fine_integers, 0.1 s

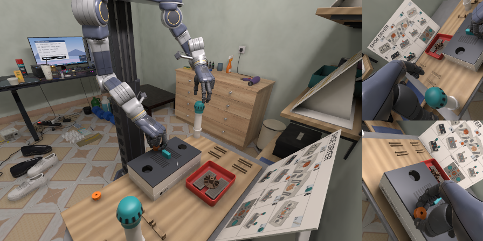R 420 -189 103, 0 0 -100, 89 45 0, 19, tips 13 29 124, 24 61 125, 6 65 125, -10 42 56, -22 42 51. L 410 90 240, 0 0 -100, -91 42 0, 88, tips 15 4 125, 24 -98 126, 7 -98 125, -10 -40 66, -21 -39 59. Base. Camera 864 -536 529, -59 65 -48, 73 69 4
41964,-18909,10253,-16373,-26750,3,1871,1324,2941,12424,2426,6145,12505,599,6478,12520,-1006,4237,5634,-2180,4153,5100,40992,8963,23982,16844,-26505,30,8773,1484,443,12451,2408,-9835,12562,669,-9826,12536,-994,-4033,6583,-2131,-3871,5924,0,0,0

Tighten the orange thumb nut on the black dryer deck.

41968,-18923,10230,-21526,-22906,161,257,1730,4658,11943,2284,5520,12317,550,5453,12136,-1044,4189,5690,-2141,4154,5085,40955,9008,23992,16844,-26506,34,8777,1491,434,12454,2405,-9851,12558,665,-9843,12536,-1000,-4024,6540,-2070,-3891,5835,14,-15,-1
